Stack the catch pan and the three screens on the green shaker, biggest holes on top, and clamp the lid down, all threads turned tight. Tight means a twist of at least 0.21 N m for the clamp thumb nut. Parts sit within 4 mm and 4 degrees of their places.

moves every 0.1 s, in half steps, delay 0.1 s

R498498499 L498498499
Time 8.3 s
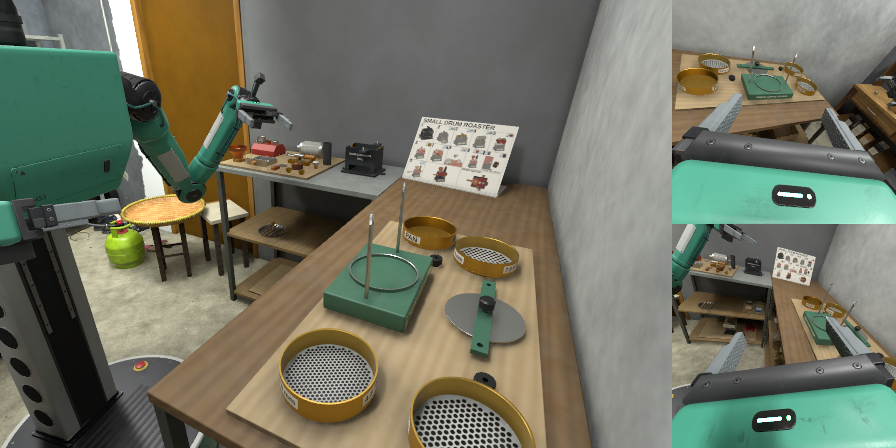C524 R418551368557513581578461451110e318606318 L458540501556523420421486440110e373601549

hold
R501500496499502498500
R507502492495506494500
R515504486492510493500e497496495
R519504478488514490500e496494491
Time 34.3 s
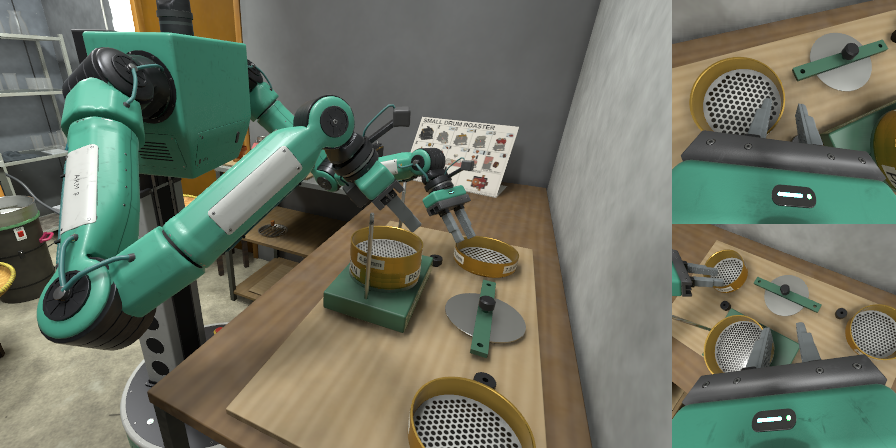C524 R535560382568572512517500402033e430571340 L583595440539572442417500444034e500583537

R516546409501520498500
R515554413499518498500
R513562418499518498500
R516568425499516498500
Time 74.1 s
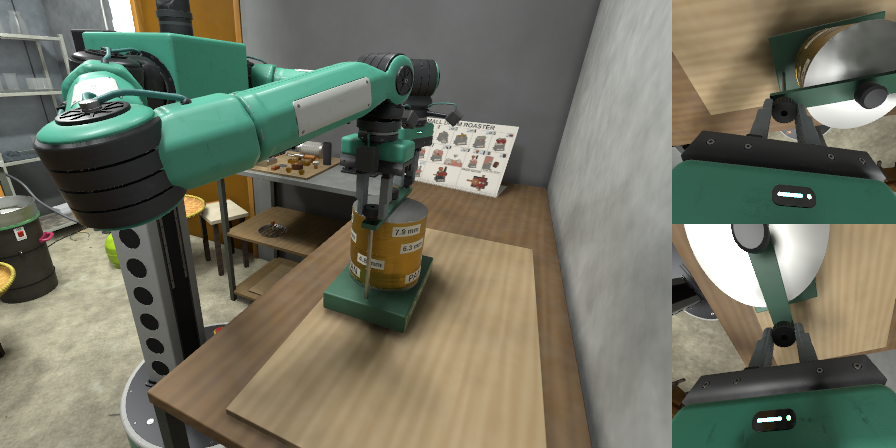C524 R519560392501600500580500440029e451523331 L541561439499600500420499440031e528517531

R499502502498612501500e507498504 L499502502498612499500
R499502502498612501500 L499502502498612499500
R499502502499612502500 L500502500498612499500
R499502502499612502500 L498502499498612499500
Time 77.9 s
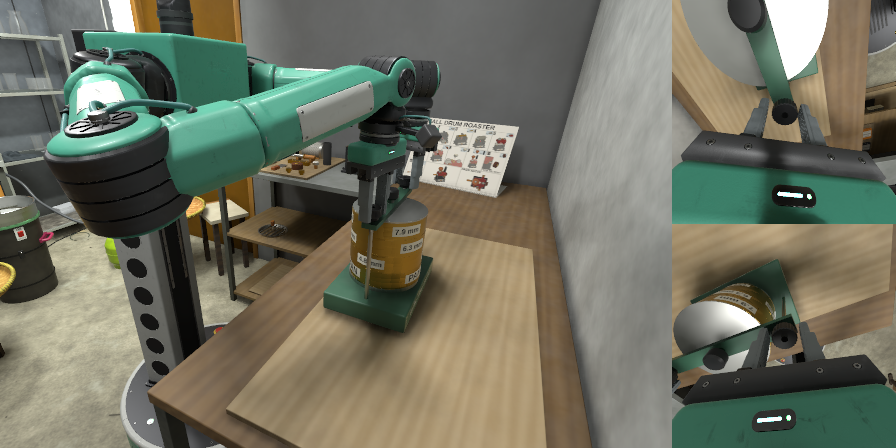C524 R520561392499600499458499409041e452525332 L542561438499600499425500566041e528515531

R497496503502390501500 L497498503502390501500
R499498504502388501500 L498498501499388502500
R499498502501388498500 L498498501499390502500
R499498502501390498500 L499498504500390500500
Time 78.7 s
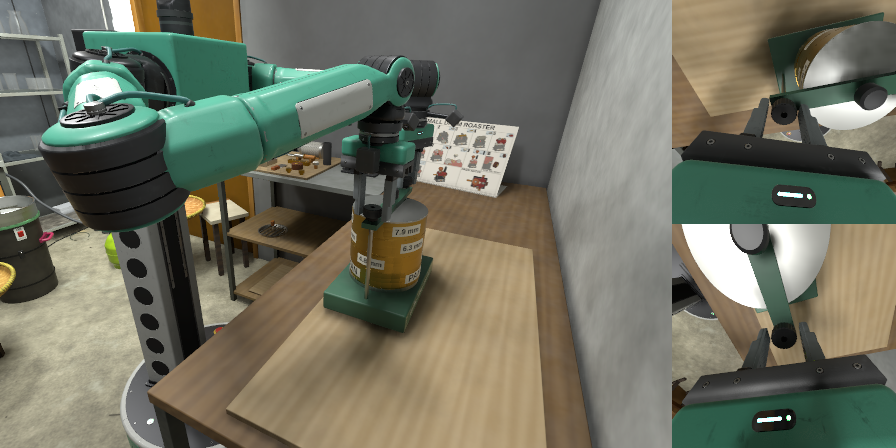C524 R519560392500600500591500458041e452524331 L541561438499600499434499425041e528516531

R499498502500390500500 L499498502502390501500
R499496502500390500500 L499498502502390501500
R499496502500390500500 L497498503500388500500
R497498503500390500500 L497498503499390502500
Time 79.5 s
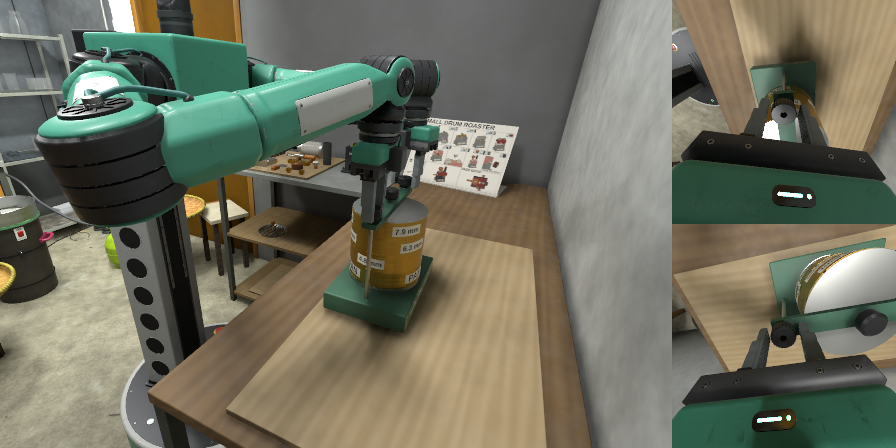C524 R520560392500600500523500597041e451522331 L541561438500600499587500450041e528518531

R497496503500418500500 L498498501501418502500
R499498504500462500500 L497500503500464500500
L499498504
L499498504500500500500
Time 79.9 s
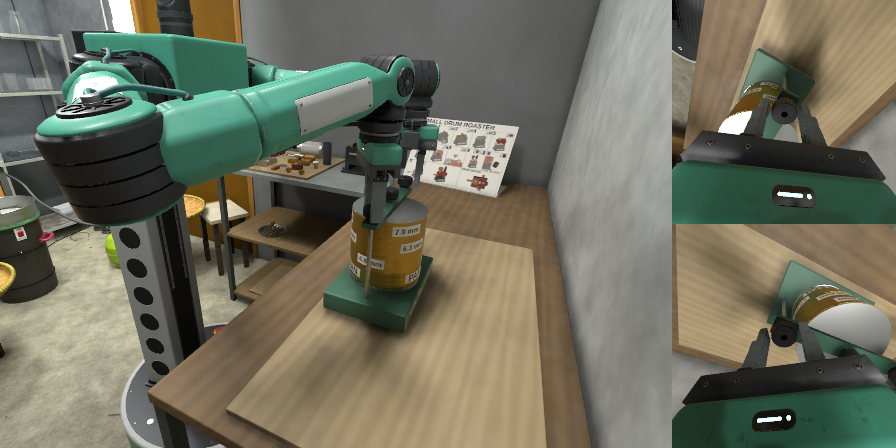C524 R520560392500600500485500599041e451522331 L541561438499600499599501485041e528518530

hold
R498498501500502500460 L498498501500500500460
R498498501500504500500 L498498501498504499500
R498498501500510500500 L499498502498512499500
R498498501498540499500 L499498504500540500500
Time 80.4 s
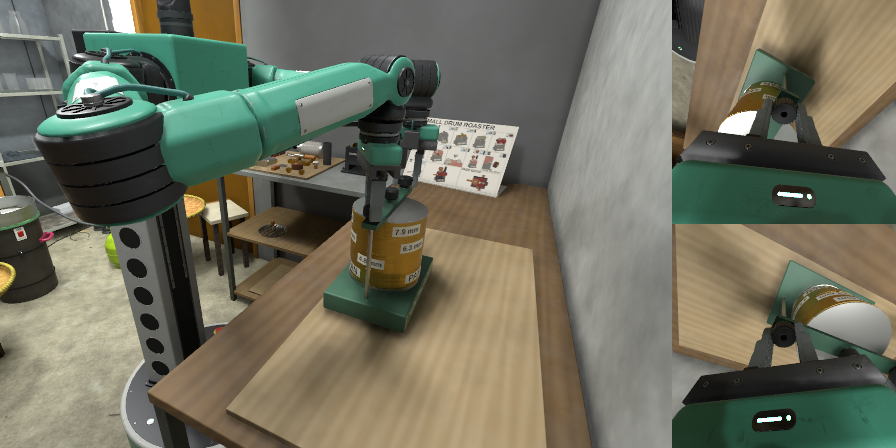C524 R520560392500600500487500599029e451522331 L541561438499600499599501484031e528518530

R498498501498580499500 L499498504501578498500
R498498501498604499500 L499498504499604498500
R497498503498612499500 L499498504499612498500
R497498503498610499500 L499498504499610498500
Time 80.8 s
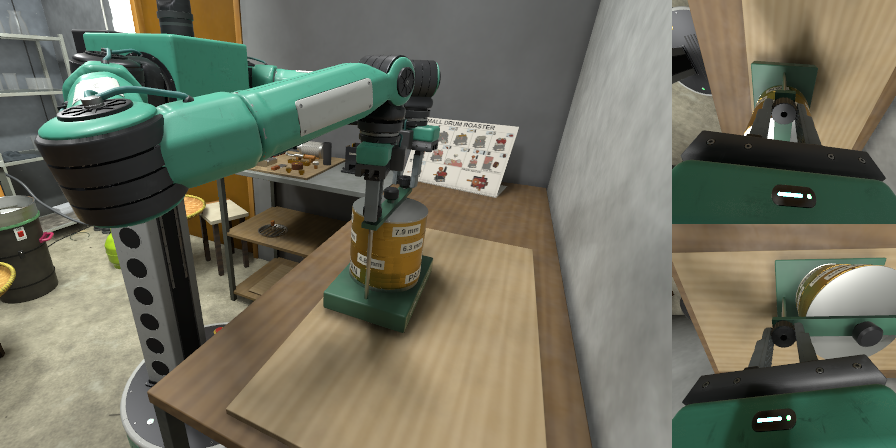C524 R520560392500600500538500593029e451523331 L541561438499600499578500437031e528518530

R497498503498612501500e507496504 L499498502499612498500
R499498504498612501500 L499498502499612498500
R499498504498612501500 L499498502497612497500
R499498504498610499500 L499498502496610499500
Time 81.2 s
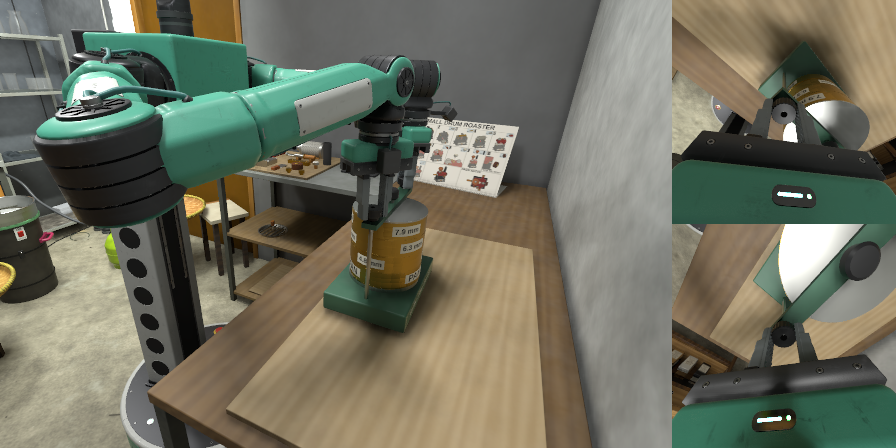C524 R519560392500600500597500524029e451523331 L541561438499600500495500400031e528516530

R499498504498610499500 L499498502496610499500
R499498504500610500500 L498498501496610499500
R499498504498610499500 L498498501498610499500
R501498504498610499500 L498498501498610499500
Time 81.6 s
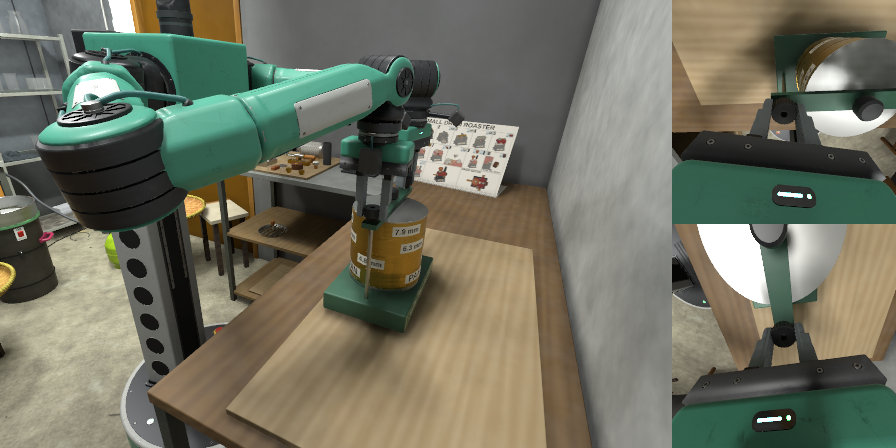C524 R519560392500600500588500453029e451524331 L541561438499600500430499429031e528516531

R501498504498610499500 L498498501498610499500
R501498502498610499500e505500504 L498498501498610499500
R501498502498612499500 L498498501498612499500
R501498502498610499500 L498498501498610499500
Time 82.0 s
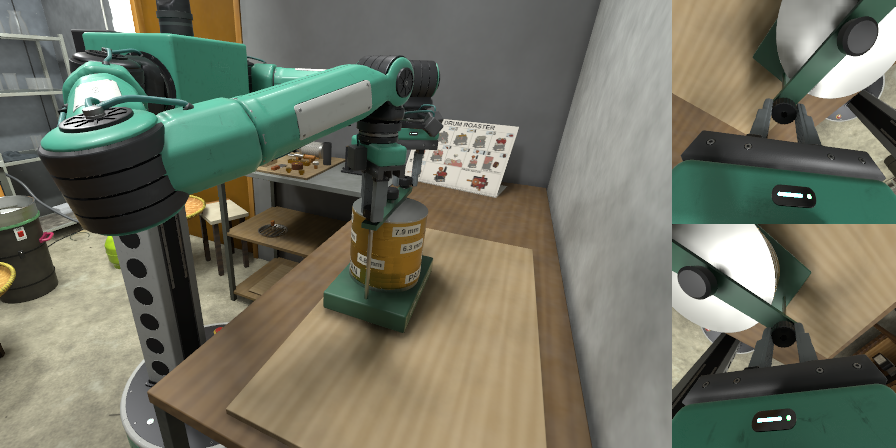C524 R519560392500600500524500403029e451524331 L541561438500600500400500504031e528515531

R501498502498610501500 L498498501498610499500
R501498502498610501500 L498498501498610499500
R501498502498610501500e507500504 L498498501498610501500
R502498501498612501500 L498498501498612501500
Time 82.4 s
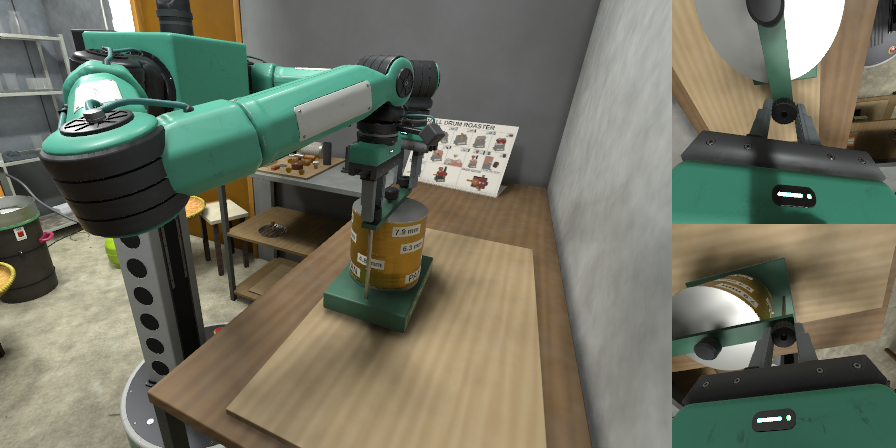C524 R519560392500600500445500416029e451525331 L541561438500600500436500577031e528514531

R500498500498612501500 L498498501498612499500
R500498500498612501500 L498498501498612499500
R500498500498610501500 L498498501498610499500
R500498500498606501500 L498498501498606499500
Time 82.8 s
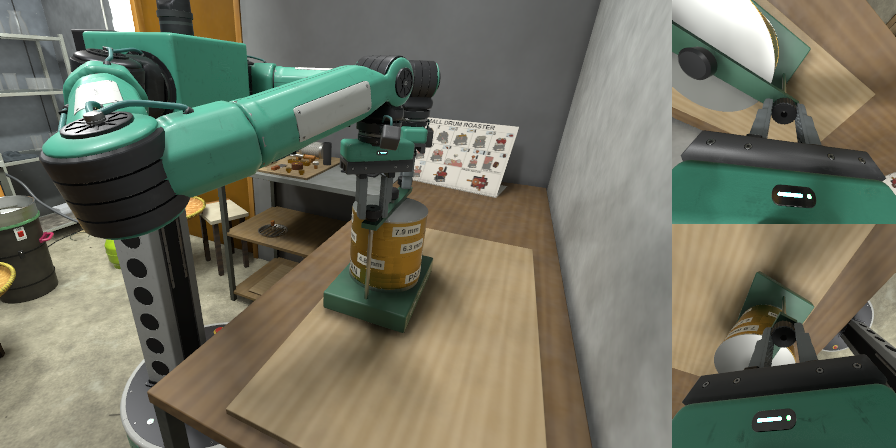C524 R519561392501600500400501496029e451526331 L541561438499600500525500597031e528514531

R500498500498600501500e509496505 L497498503498600499500
R499498502498572501500 L497498503498572499500
R498498501499532502500 L497498503498532501500
R498498501499508502500
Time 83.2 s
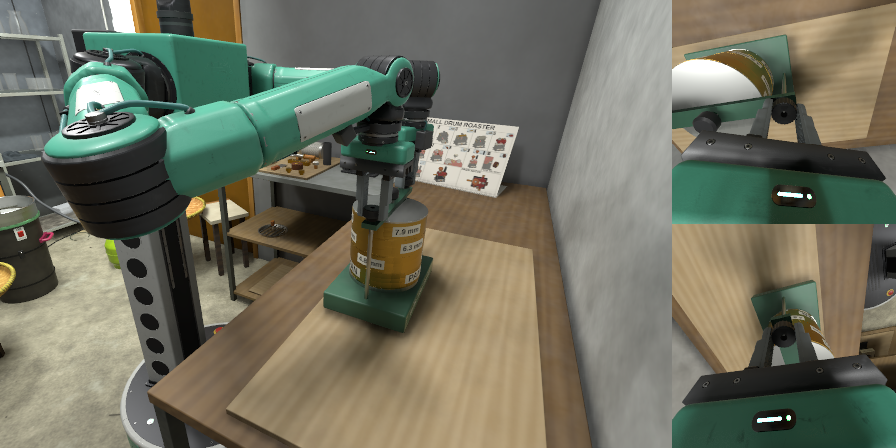C524 R519561392501600500415501552029e452526331 L541561438500600500575500567031e528514531

hold
R498498501499500502512 L497498503498500501510
hold
hold
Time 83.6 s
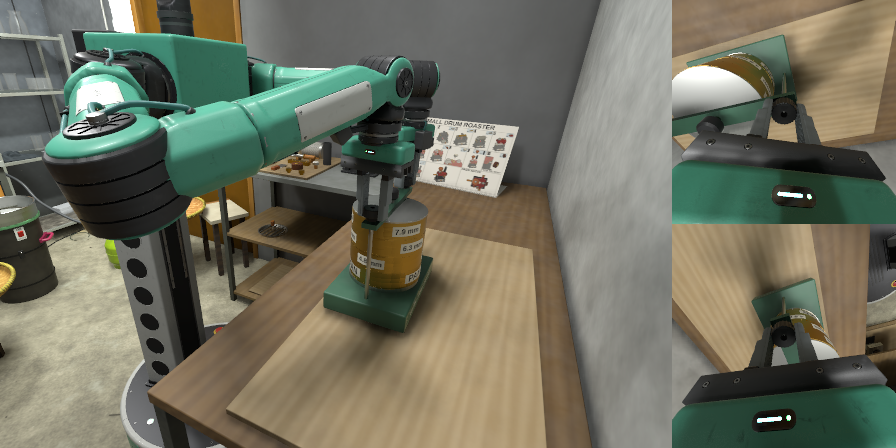C524 R519561392500600500417500555040e452526331 L541561438499600499577501564041e528514531

hold
hold
R499498502500470500500 L499498502500470500500
R499498502500426500500 L499498502500426500500
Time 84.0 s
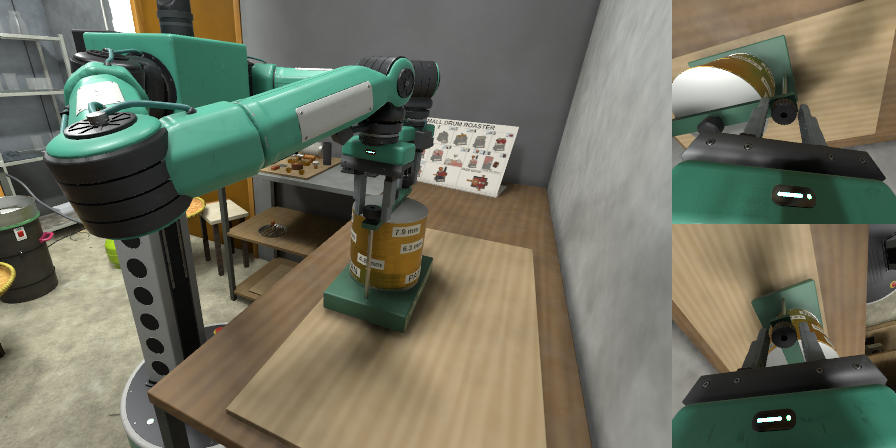C524 R519561392500600500417500555041e452526332 L541561438499600499577502564041e528514531

R499498504500398500500 L498498501500398500500
R497498503500390500500 L498498501500390500500
R497496503500388500500 L497498503499388502500
R498496501502388501500 L497498503499388502500
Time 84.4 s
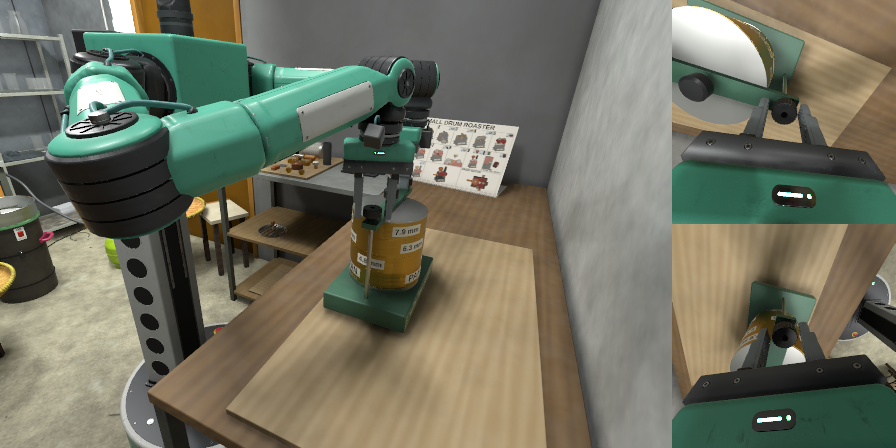C524 R519561392499600499400499492041e452526332 L541561438500600499521501598041e528514531

R499498502502388501500 L499498504499388502500
R499500502500390500500 L499498502500390500500
R497498503500390500500e502494501 L499498502502390501500
R497498503502390501500 L498498501499390502500e499512496
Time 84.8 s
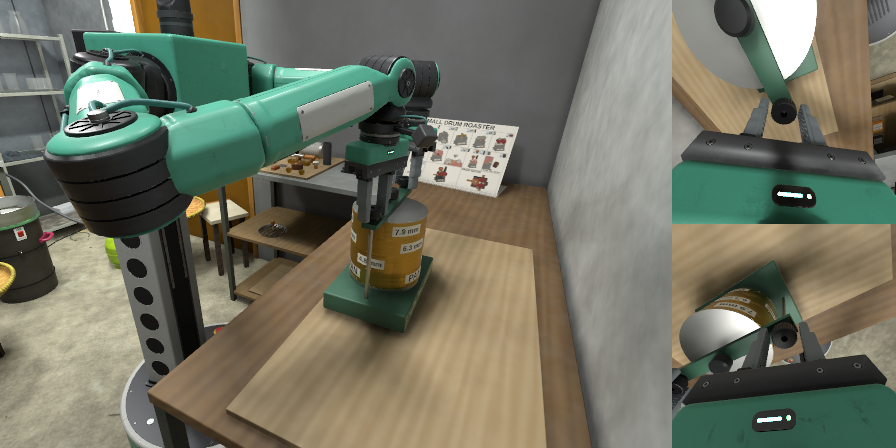C524 R520561392499600499440499420041e452525332 L541561438500600499441501580041e528514531

R499498502502390501500 L497498503499390502500
R499498502501388498500 L497500503499388502500
R499496504501390498500 L499498504500390500500
R497498503500392500500 L499498504500390500500
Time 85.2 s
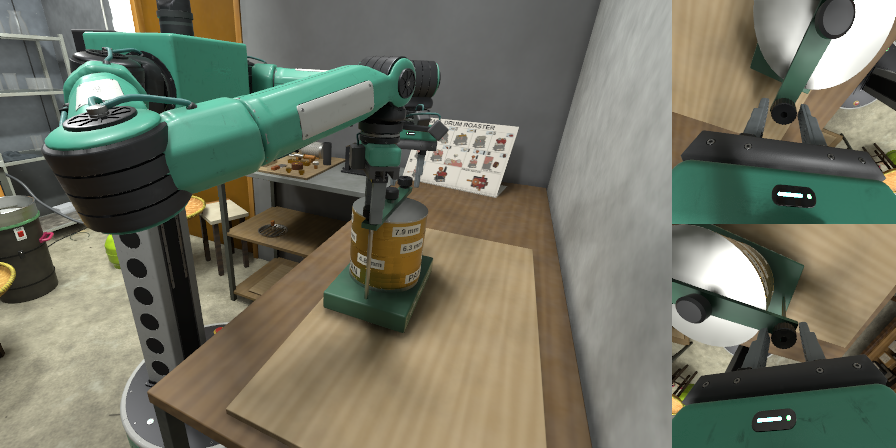C524 R520561392500600499530499404041e452524331 L541561438499600499400499499041e528516531

R498498501502390501500 L498498501500390500500
R498498501502388501500 L498498501501388502500
R498498501500390500500e502494501 L498498501501390502500
R499498502500390500500 L499498504500390500500
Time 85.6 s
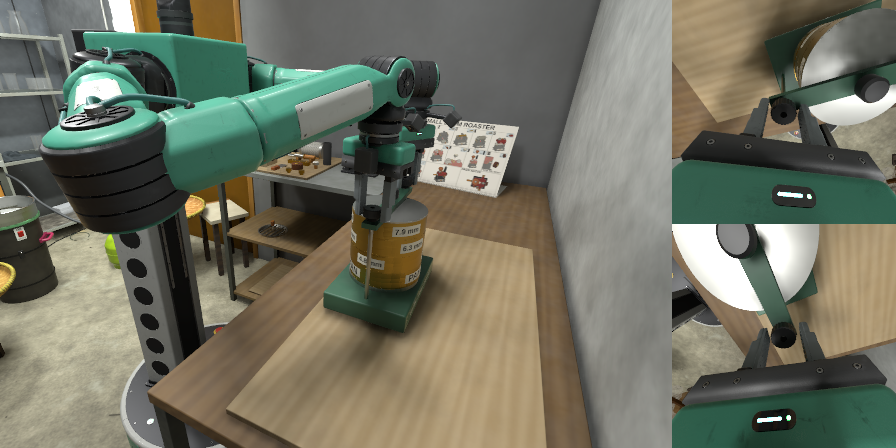C524 R519561392500600500586500448041e451524331 L541561438499600499426499432041e528516531

R499496504500390500500 L499498504500390500500
R499496504500388500500 L499498504500390500500
R498498501500388500500 L498498501500390500500
R498498501502390501500 L498498501499390502500
